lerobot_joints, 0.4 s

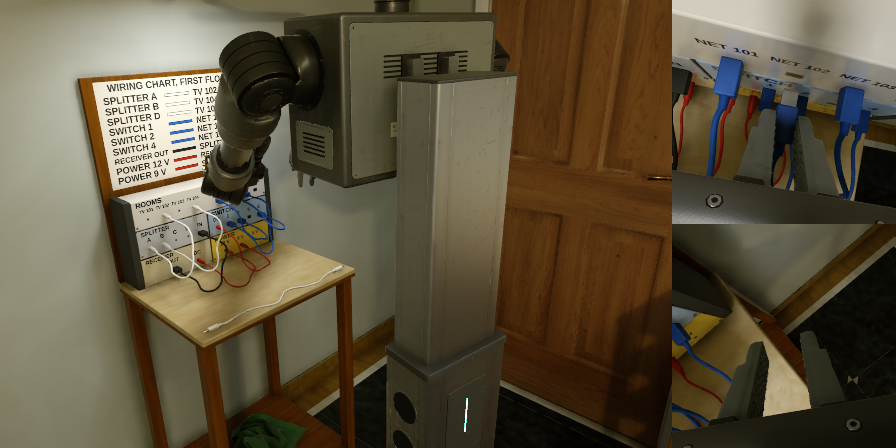R joints 42 2 -14 74 -72 -91 -80, 666 -172 222, 44 -13 -89, -29 -96 0, 27. L joints 47 -4 -38 62 -20 -81 -114, 705 49 210, 49 10 -87, 20 -98 0, 15. Torso joints 920. Base. Camera -684 632 656, 78 -53 -35, -57 -82 -3
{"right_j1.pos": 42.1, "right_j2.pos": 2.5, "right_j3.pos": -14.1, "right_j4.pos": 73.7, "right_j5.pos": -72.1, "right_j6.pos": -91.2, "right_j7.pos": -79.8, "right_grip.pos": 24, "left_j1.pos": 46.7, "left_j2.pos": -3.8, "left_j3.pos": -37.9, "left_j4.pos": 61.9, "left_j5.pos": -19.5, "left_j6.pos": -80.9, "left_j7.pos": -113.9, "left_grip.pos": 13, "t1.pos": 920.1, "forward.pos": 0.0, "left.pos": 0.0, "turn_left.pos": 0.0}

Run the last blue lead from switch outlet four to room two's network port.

{"right_j1.pos": 42.1, "right_j2.pos": 2.5, "right_j3.pos": -14.0, "right_j4.pos": 73.8, "right_j5.pos": -72.2, "right_j6.pos": -91.3, "right_j7.pos": -79.8, "right_grip.pos": 24, "left_j1.pos": 48.0, "left_j2.pos": -4.1, "left_j3.pos": -37.8, "left_j4.pos": 59.0, "left_j5.pos": -19.7, "left_j6.pos": -78.9, "left_j7.pos": -114.5, "left_grip.pos": 0, "t1.pos": 920.1, "forward.pos": 0.2, "left.pos": 0.0, "turn_left.pos": 0.0}
